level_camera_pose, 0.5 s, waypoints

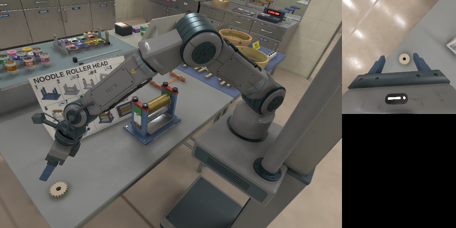R -306 570 395, -49 85 -20, -13 15 98, 79. Base. Camera 717, 8 63 77, 99 -12 0
R424642349451585480487515598079 B500500500

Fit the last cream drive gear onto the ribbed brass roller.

R423675349452586485470500596079
